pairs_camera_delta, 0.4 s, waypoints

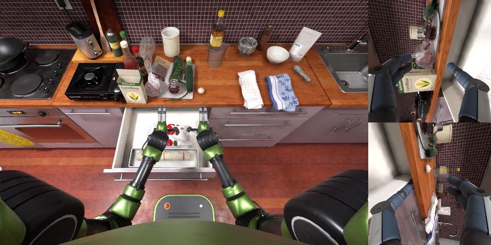R 97 -48 876, 0 -76 65, 0 -65 -76, 71, tips 0 -45 146, 12 43 147, -12 43 147. L -111 -47 874, 0 -77 64, 0 64 77, 71, tips 0 45 145, 12 -44 146, -12 -44 147. Base. Head 0 60. Camera 1682, 0 -50 -87

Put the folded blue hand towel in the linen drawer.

R: position x=+1 y=+0 z=+0 rotation rx=+0.0 ry=-0.1 rz=+0.0 grip=+1 thumb thumb_x=+0 thumb_y=+1 thumb_z=+0 index index_x=+0 index_y=+0 index_z=+0 middle middle_x=+0 middle_y=+0 middle_z=+0 | L: position x=+1 y=+0 z=+0 rotation rx=+0.0 ry=-0.1 rz=+0.0 grip=+1 thumb thumb_x=+0 thumb_y=+0 thumb_z=+0 index index_x=+0 index_y=+0 index_z=+0 | base forward=+0 left=-44 turn_left=+0.0 | head pan=+0.1 tilt=+0.0
